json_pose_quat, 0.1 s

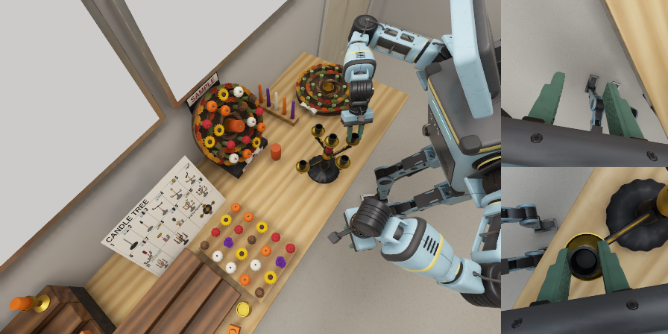R 396 -62 174, -4 40 -92, 100 8 -1, 30. L 519 361 270, 0 0 -100, 10 -99 0, 44. Base. Camera 750 533 1113, 8 -46 -88, -99 3 -11
{"right": {"position": [0.396, -0.062, 0.174], "rotation": [0.153, -0.666, -0.717, -0.138], "gripper": 0.030}, "left": {"position": [0.519, 0.361, 0.270], "rotation": [0.001, -0.999, -0.052, 0.000], "gripper": 0.044}, "base": [0.000, 0.000, 0.000]}

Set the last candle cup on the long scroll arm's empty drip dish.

{"right": {"gripper": 0.046}}
